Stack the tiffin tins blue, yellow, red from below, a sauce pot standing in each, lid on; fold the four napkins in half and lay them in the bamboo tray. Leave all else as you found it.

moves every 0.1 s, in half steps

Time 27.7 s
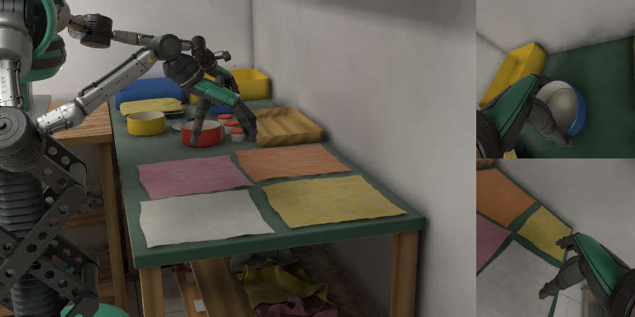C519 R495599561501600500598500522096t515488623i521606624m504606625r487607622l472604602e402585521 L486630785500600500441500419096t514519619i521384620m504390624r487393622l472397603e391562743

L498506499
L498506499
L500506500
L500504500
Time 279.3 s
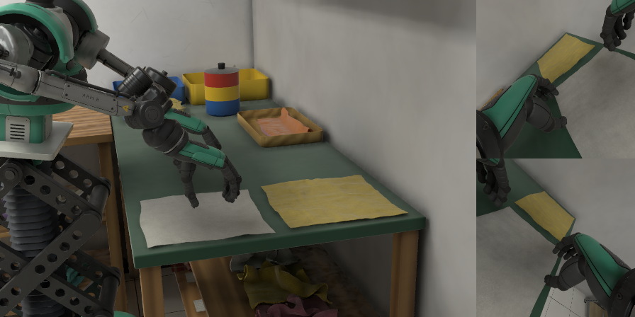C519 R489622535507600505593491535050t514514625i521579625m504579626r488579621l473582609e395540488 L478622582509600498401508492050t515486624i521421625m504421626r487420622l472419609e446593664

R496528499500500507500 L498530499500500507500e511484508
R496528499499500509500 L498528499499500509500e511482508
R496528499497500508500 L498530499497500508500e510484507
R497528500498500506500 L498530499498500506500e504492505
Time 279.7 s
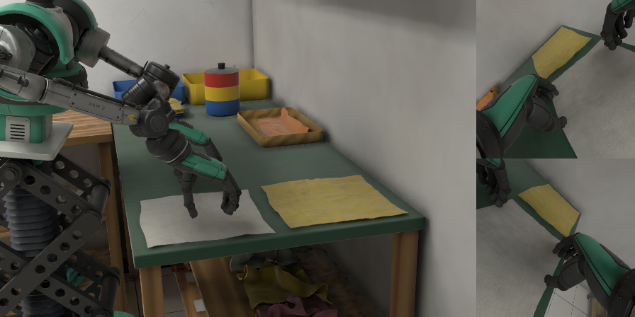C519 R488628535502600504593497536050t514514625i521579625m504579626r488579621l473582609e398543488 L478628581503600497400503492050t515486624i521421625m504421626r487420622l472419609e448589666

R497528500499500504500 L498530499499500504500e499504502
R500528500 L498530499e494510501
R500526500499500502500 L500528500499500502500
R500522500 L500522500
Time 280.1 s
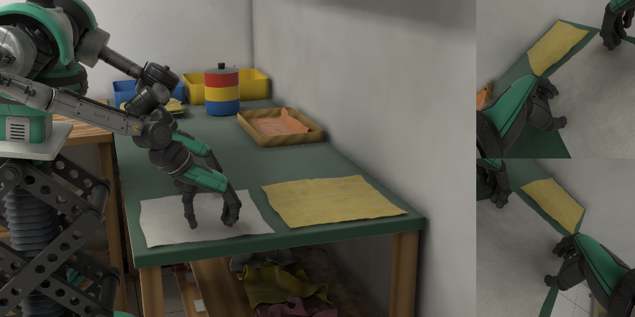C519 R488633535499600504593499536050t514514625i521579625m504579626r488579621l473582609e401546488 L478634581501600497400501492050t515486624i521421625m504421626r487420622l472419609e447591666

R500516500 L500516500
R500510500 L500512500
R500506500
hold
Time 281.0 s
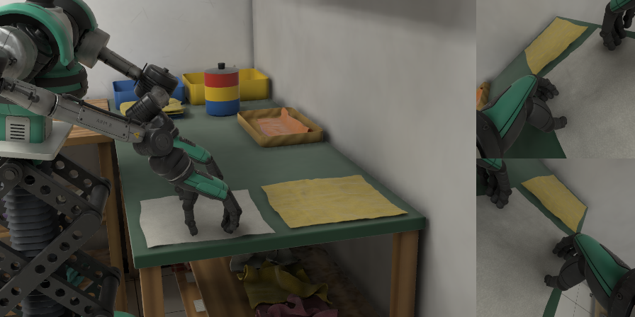C519 R488637535499600503594500535050t514514625i521579625m504579626r488579621l473582609e402547488 L478638581501600496400501492050t515486624i521421625m504421626r487420622l472419609e446592666

R500506500 L500506500
R500506500 L500506500
R498506499 L500506500
R498508499m500501500 L500508500
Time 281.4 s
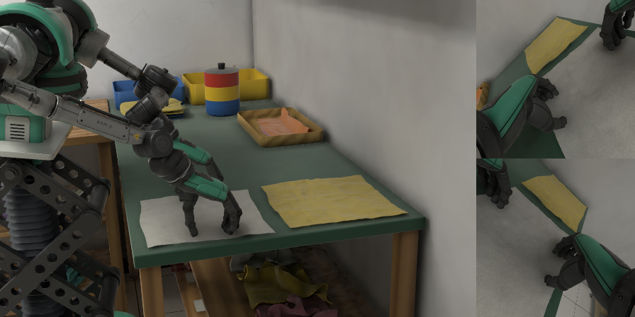C519 R488637535500600503593499536050t514514625i521579625m504579625r488579621l473582609e403547488 L478638581501600496400501492050t515486624i521421625m504421625r487420622l472419609e446592666

Lm500499500
hold
Rt501500500 L500506500
Rm500501501 Lt501500500
hold
Rm500502501 Lm501499501
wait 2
Rt501505500i500495500m500496501r500495500l500496500 Lt500495500i500505500m500504500r500505500l500505500
hold
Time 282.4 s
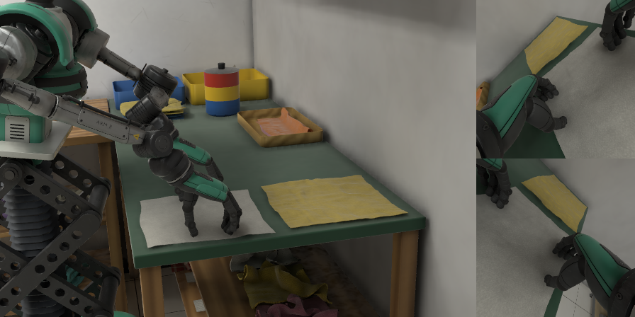C519 R488637535500600503593499536049t515515624i521578625m504579625r488579621l473581609e403547488 L478638581501600496400501492049t515486624i521422625m504421625r487421622l472420609e446592666

R498506499t500505500i500495500m500495500r500495500l500496500 Li500505500m500505500r500506500l500505500
Rt500504500i500495500m500495500r500495500l500496500 L500506500t500495500i500505500r500506500l500505500
Rt500504500i500495500m500499500r500495500l500496500 Li500505500m500504500r500506500l500505500
R498508499t500504500i500495500m500501500r500495500l500496500 Li500505500m500504500r500506500l500505500
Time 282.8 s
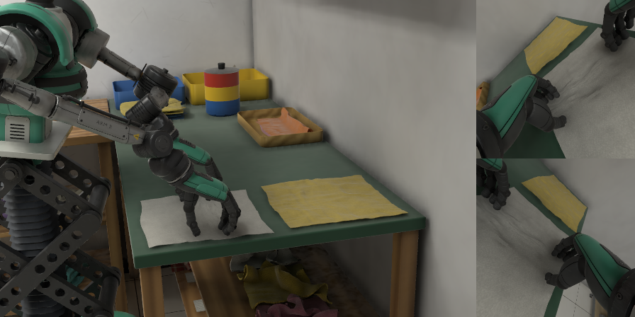C519 R488637535500600503593499536039t515519625i521571625m504576625r488572621l473575609e403547488 L478638581501600496400501492042t514484624i521429625m504425625r487429622l472427609e446592666

Rt500505500i500495500r500495500l500496500 Lt501495500i500505500m500504500r500506500l500505500
Rt500505500i500495500r500495500l500496500 Lt501494500i500505500m500504500r500506500l500505500
R500506500t500505500i500495500r500495500l500496500 Li500505500m500504500r500506500l501505500
Rt500506500i500495500r500495500l500495500 Lt501493500i500506500m500504501r500506500l501505500
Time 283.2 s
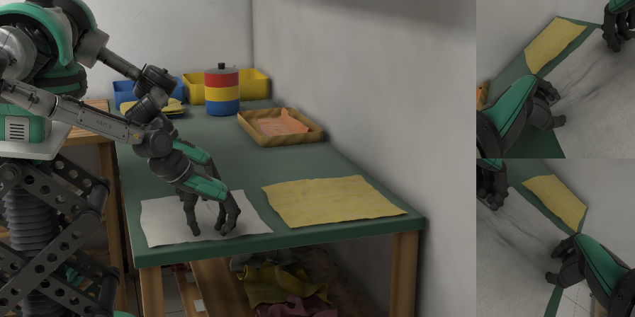C519 R488637535499600503594499535036t515521625i521565625m504577625r488565621l473570609e403547488 L478638581501600496400500492035t514483625i521435626m504429625r487436622l472433609e446592666

R501506498t500507499i500495500r500495500l500495500 Lt501498500i500506500m500504501r500506500l500505500
Rt500502499i500495500r500495500l500495500 Li500506500m500505500r500506500l500505500
Ri500495500r500495500l500495500 Li500506500m500505500r500506499l500505500
Ri500495500r500495500l500495500 Li500506500m500505500r500506499l500505500
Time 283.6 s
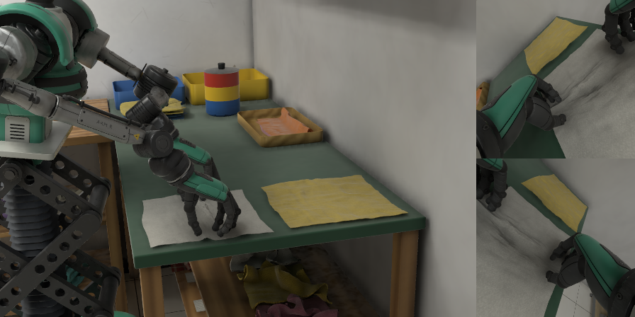C519 R488637535499600503593499535030t515523624i521560626m504576625r488559622l472564609e403547488 L478638581501600496400501492028t515481625i521442626m504433625r487444622l472439609e446592666

Ri500494499r500495500l500494500 Li500507500m500505500r500506500l500505500
Ri500494499r500495500l500494500 Li500507499m500505500r500505500l500505500
Ri500494499r500495500l500494500 Li500508499m500505500r500505500l500505500
R498506499i500496500r500495500l500494500 Li500506498m500505500r500504500l500505500
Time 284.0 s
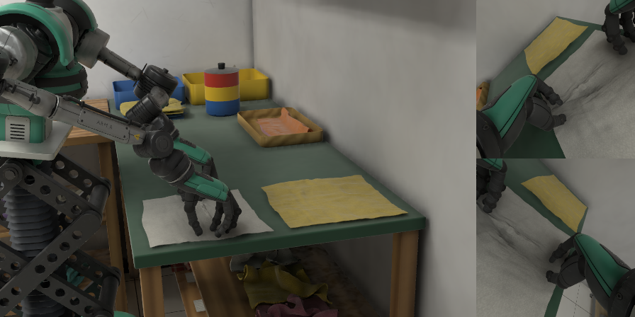C519 R488637536500600503593499536027t515523624i521553625m504577625r487553622l472557610e403547488 L478638581501600496400501492021t515481625i521449626m504439625r487450622l472445609e446592666

Ri500496500r500495500l500494500 Lm500505500l500505500
Ri500496500r500495500l500494500 Lm500505500l500504500
Ri500496499 Lm499505500
R498508499t500503500i500499499r500510500l500504500 L499508502m499505500
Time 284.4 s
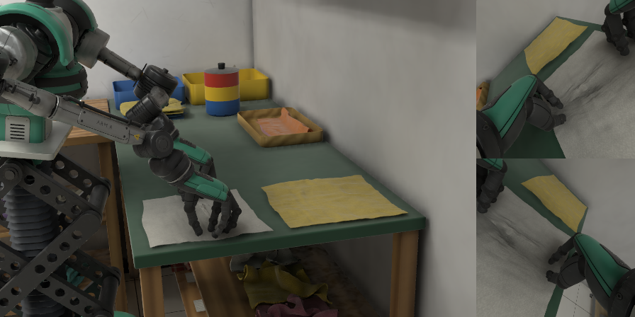C519 R488637536500600503593499536025t515523624i521549625m504577625r487547622l472550610e403547488 L478638581501600496400501492015t515481625i520457623m504444625r487453622l472451609e446592666

Rt501508499i500498499m500499500l501511500 Lm500505500
R497506498t501512498i500497499m500498500 Lt500491499i500497501m501500500
Rm500497500r500503500 Lt501486498i500499500m500500499
Rt500507499i499497499m500496500r500499500l500501500 Lt501482497i500501500m500502499
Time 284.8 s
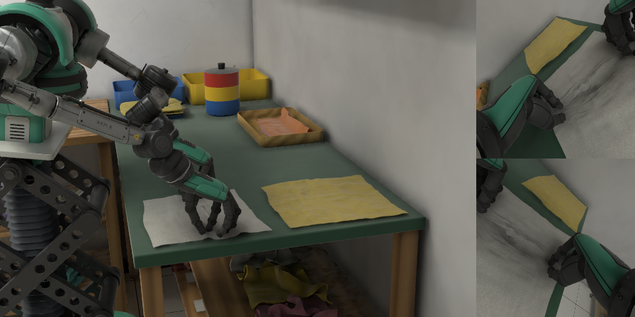C519 R488637536500600503593499536013t516533622i521546624m504577624r487558622l473560610e403547488 L478638581501600496400501492010t515477624i520458622m504446625r487453622l472451609e446592666

Ri499498499l500498500
R498508499t500503499m500496500 L502506501t501489498
Rt501503499i500497499r500499500 Lm500502500
Lt500491498
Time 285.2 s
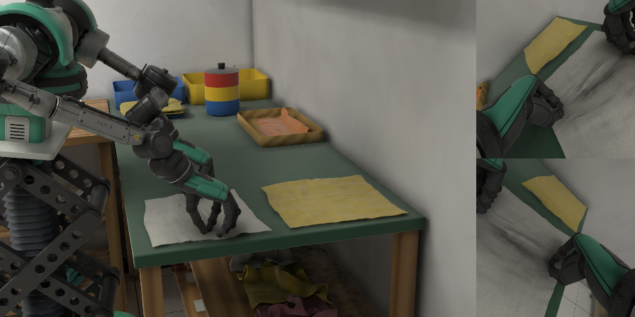C519 R488638536500600503593499536011t515534622i520545624m504575624r487557622l473558610e403548488 L478639581501600496400501492001t515469624i521457623m504448624r487453622l472451609e446592666

Lm500502500
Rm500497500r500499500
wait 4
R497502498
R497496498
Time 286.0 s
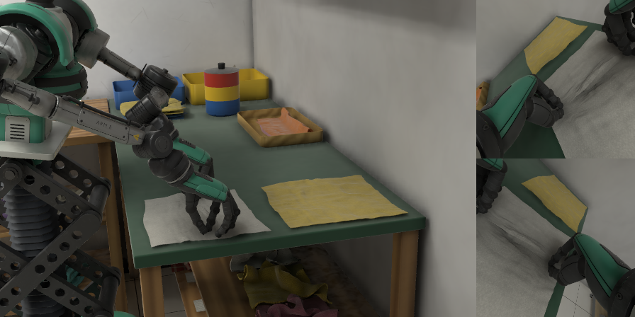C519 R488637535500600503593499536010t515534622i521545624m504573624r487555622l473558610e403547488 L478638581501600496400501492001t515469624i521457623m504449625r487453622l472451609e446592666

R500490497t500500501i500504501r500504500l499503500
R503484500t500497501i501513502m500495501r500507500l500506500
R502482501t500488502i501522502m500500501r500514500l499512500
R500482500t500483501i500530502m500506501r500517500l500514500 Lt500491498
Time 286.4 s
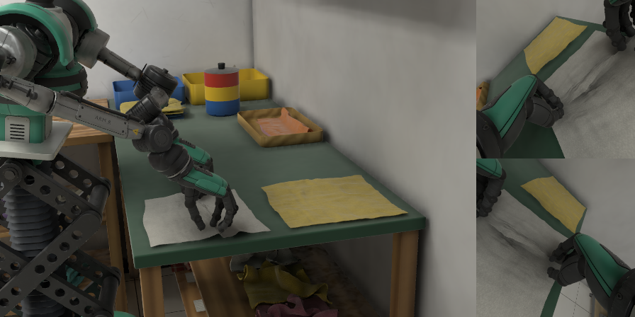C519 R488634535499600503594499535023t515528624i522561626m504570625r487566622l472567610e402546488 L478638581501600496400501492000t515469624i521457623m504449624r487453622l472451609e446592666

R500484500t500483501i499519500m500510500r500512500l500513500
R503486500i500513499r500511500l501512499
R502490501i500505499 Lm500502500
hold
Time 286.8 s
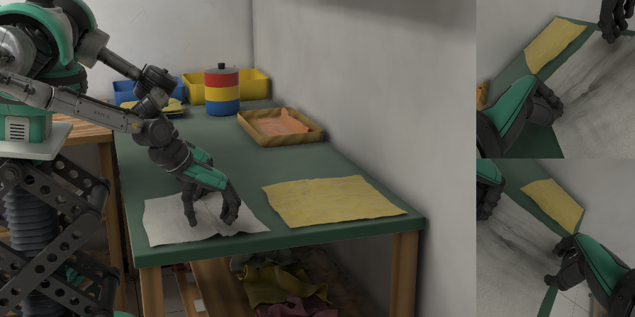C519 R488632535499600503594499535050t515514625i521579625m504579625r487579622l473581609e401545488 L478639581501600496400501492000t515465623i521456623m504451624r487453622l472451609e446592666

R500500500
Lm500501500
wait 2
Rt500498501i500504501m500495498r500499500
Rt500490501i498513501m500482489r500485494l501494500
Rt500481500i496521500m501470471r502466476l504472493
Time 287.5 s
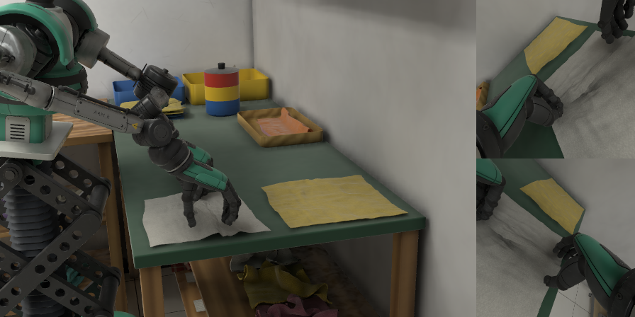C519 R488632535499600503594500535053t515511625i521584626m504572622r487576621l473580609e401545488 L478639581501600496400501492000t515466623i521456624m504451624r487453622l472451609e446592666

Rt500478498i495519498m502471458r502464457l506458472
Rt500483497i496513497m502485465r500479456l505467457
Rm501495480r500493472l501486461
Rm500499491r501501489l500499478
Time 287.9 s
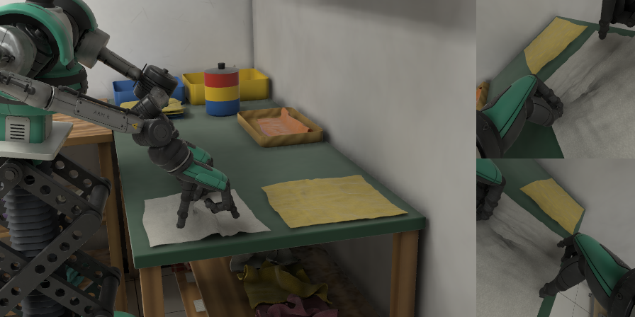C519 R488632535499600503594500535071t515489623i515604624m506545578r489541572l478538568e401545488 L478639581501600496400501492000t515466623i521456624m504451624r487453622l472451609e446592666

Rt500499500r501500495l501500495
Rl501500498
Rl501500498
Rt500508502i500498501r500499498
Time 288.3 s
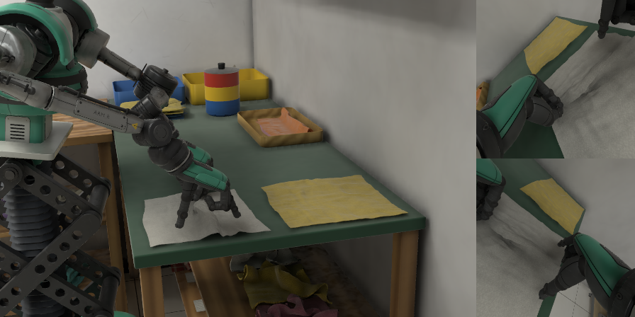C519 R488632535499600503594500535072t515488623i515606624m506544574r490541567l479538561e401545488 L478639581501600496400501492000t515466623i521456624m504451624r487453622l472451609e446592666

Rt500512502i500492502
R500502500t500511501i500489502
R499504502t500511500i500488501
R497506500t500509500i500489500
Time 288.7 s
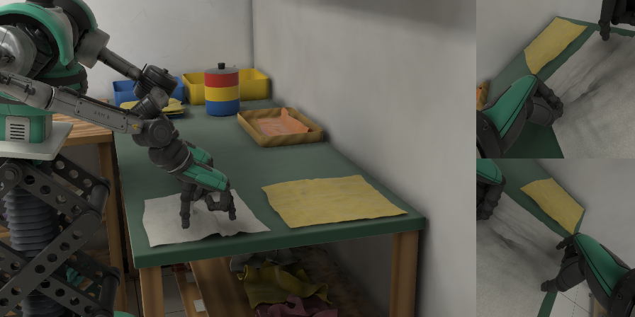C519 R488632535499600503594500535053t515501625i515594626m506544574r490540566l479538560e401545488 L478639581501600496400501492000t515466623i521456624m504451624r487453622l472451609e446592666

R497506500t500510500i500490500
R498506499499500502500t500510500i500490500
R497506500t500501500i500499500l500501500
R497506500t500506500i500495500m500500498r500501498l500501498
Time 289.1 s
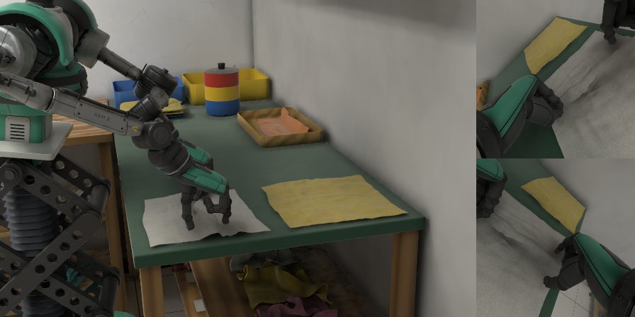C519 R487634535499600503594500535037t515511625i515583626m506544574r490540566l479539560e401545488 L478639581501600496400501492000t515466623i521456624m504451624r487453622l472451609e446592666

R497506500t500502500i500497500m500499500r500501500l500501500
R499506502m500500501
R499506502m500500501r500500501l500500501
R497506500500500503500t500505499i500494499m500500499r500500499l500500499
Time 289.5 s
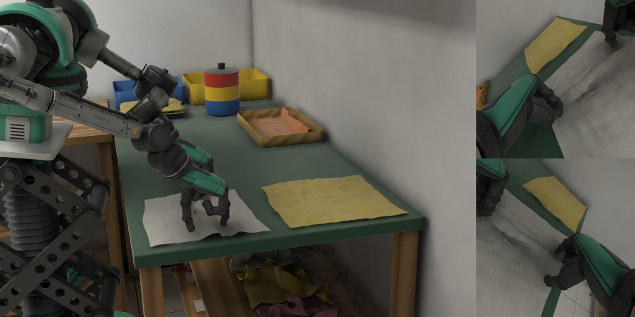C519 R487635536499600503593500535033t515514625i515580626m506544574r490541566l479540559e401546488 L478639581501600496400501492000t515466623i521456624m504451624r487453622l472451609e446592666

Rt500500499i500498499m500500499r500499500l500499500
R498504499t500500499i500501500m500500501
Rt500498500m500500501r500500501
hold
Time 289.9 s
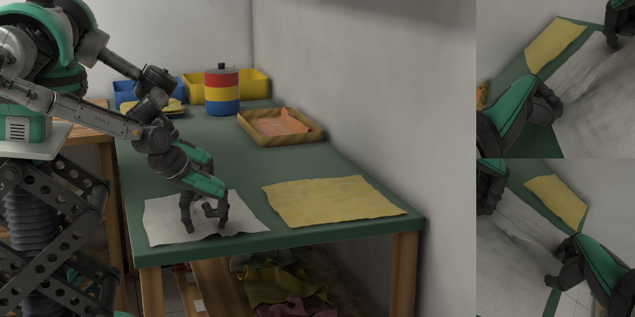C519 R487636535497600503594501535032t515515624i515579626m506543574r490540566l478539559e402546488 L478639581501600496400501492000t515466623i521456624m504451624r487453622l472451609e446592666

R500500500
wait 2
R500502500
R500504500
R500506500
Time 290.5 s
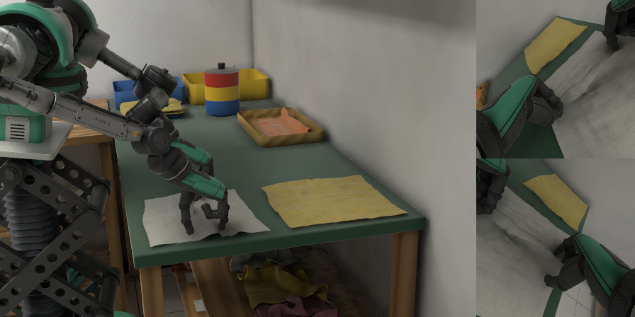C519 R486637535497600503593501535032t515514624i515580626m506543574r490540566l478539559e402546488 L478639581501600496400501492000t515466623i521456624m504451624r487453622l472451609e446592666

R500506500
R500506500
R499506502
R499508502
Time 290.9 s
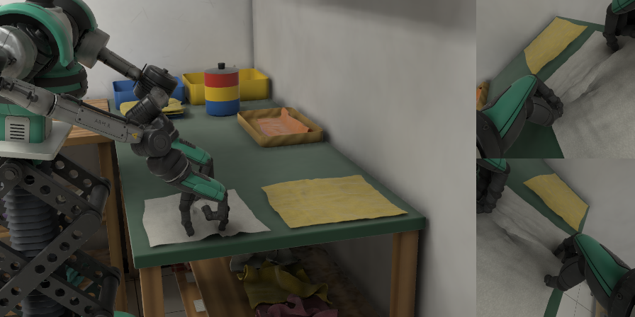C519 R487637535498600503594501535032t515514624i515579626m506543574r490540566l478539559e402547488 L478639581501600496400501492000t515465623i521456624m504451624r487453622l472451609e446592666

hold
R500506500
Ri500501500
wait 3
R497504500500500500500
hold
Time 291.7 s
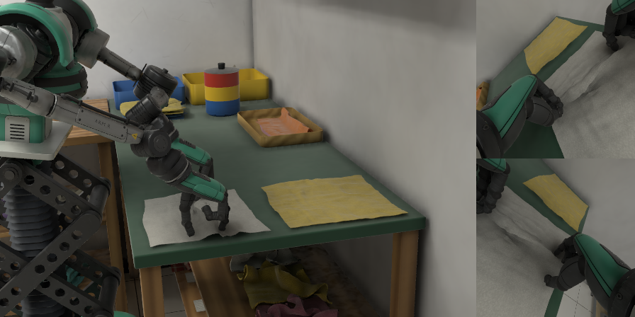C519 R487637536499600504594500535032t515514624i515579625m506543574r490540566l478539559e402546488 L478639581501600496400501492000t515466623i521456624m504451624r487453622l472451609e446592666

R500506500
R500506500i500501500
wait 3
R500504500t500505500i500496500
Ri500495500
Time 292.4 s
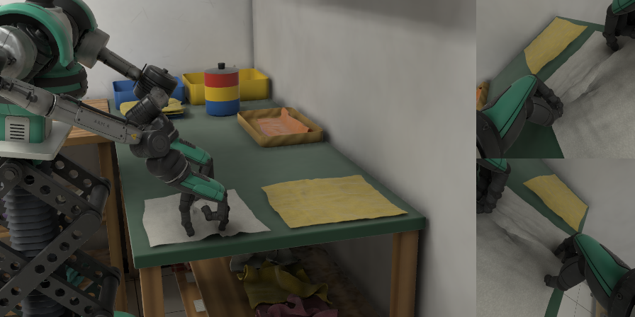C519 R487637536499600504594500535030t515516624i515579625m506543574r490540566l478539559e402546488 L478639581501600496400501492000t515465623i521456624m504451624r487453622l472451609e446592666

hold
R498506499t500504500
Rt500504500i501495500
hold
Rt499504500i500495500
Rt500505500
Ri500495500
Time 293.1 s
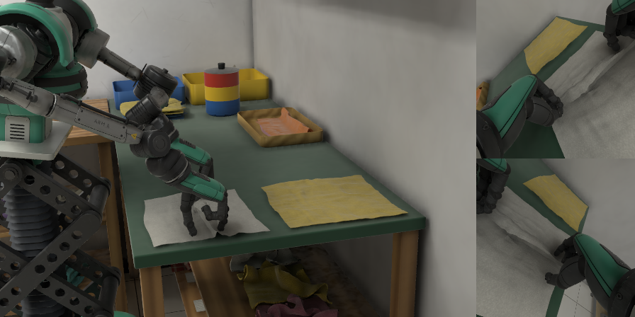C519 R487637536499600504594500535025t515519625i515576625m506543574r490540566l478539559e402546488 L478639581501600496400501492000t515465623i521456624m504451624r487453622l472451609e446592666

R498506499t500505500i500495500
Rt500505500i500495500
Rt500505500i500494500
R498504499t500505500
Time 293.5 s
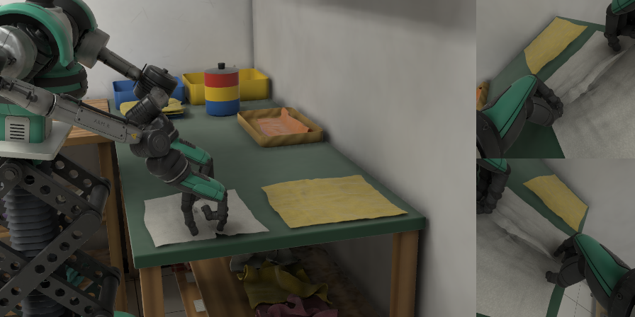C519 R487637536499600504594500535021t515523625i514574626m506543574r490540566l478539559e402546488 L478639581501600496400501492000t515465623i521456624m504451624r487453622l472451609e446592666

Rt500506500i501493500
R498506499t500506500i501492500
Rt500506499
Rt500505499i501491499
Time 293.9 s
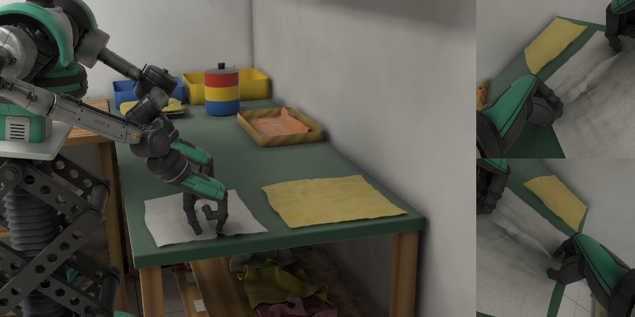C519 R487637536499600504593499535012t515530624i515571626m506543574r490540566l478539559e402546488 L478639581501600496400501492000t515466623i521456624m504451624r487453622l472451609e446592666

R498506499499500502500t500504500i501490499
hold
Rt499503500i500492499
R497506498t499504500i500492500
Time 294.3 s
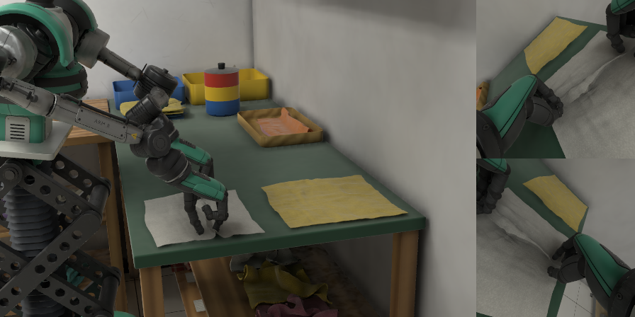C519 R487637536499600504593499536006t515533625i515564626m506543574r490540566l478539559e402546488 L478639581501600496400501492000t515465623i521456624m504451624r487453622l472451609e446592666

Rt500505500
Rt500505500i501492499
R497508498t500505500i501489499
Rt500505500
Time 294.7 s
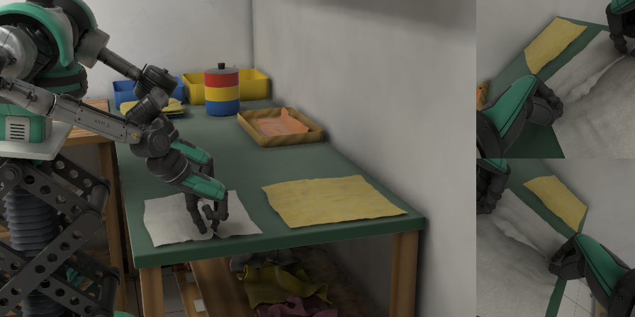C519 R487637536500600504593499536000t515539625i515559627m506543574r490540566l478539559e402546488 L478639581501600496400501492000t515465623i521456624m504451624r487453622l472451609e446592666

Rt500505500i501490499
Rt500506500i502489497
Ri501494499
Rt500505499i501495499
